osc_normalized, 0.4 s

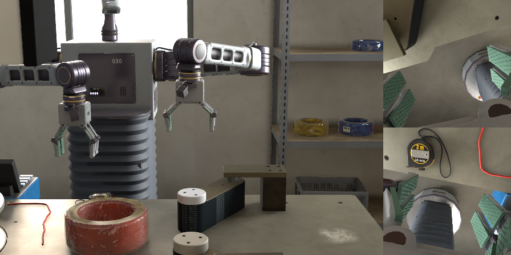R 613 -13 150, -1 -1 -100, -9 -100 1, 90. L 594 320 212, 0 0 -100, 0 -100 0, 112. Camera 2207 357 576, -98 -2 -22, -2 100 -1

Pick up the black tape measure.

[0.125, 0.369, -0.306, 0.012, 0.003, -0.056, -0.61, 0.000, 0.000, 0.000, 0.000, 0.000, 0.000, -1.00]
